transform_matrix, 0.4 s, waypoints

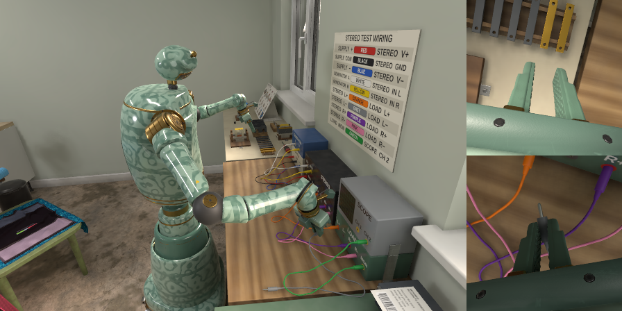R 562 -369 69, 35 21 -91, 52 -86 0, 10. L 444 505 160, 39 1 -92, 1 -100 -1, 23. Base. Camera 272 -1104 707, 2 91 -41, 100 -5 -7
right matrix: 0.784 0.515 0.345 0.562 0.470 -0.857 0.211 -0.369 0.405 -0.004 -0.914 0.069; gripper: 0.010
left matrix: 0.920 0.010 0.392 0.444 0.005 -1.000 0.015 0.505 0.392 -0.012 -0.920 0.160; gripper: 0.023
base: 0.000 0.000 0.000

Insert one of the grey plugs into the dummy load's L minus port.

right matrix: 0.889 0.231 0.394 0.585 0.211 -0.973 0.095 -0.357 0.406 -0.001 -0.914 0.065; gripper: 0.000
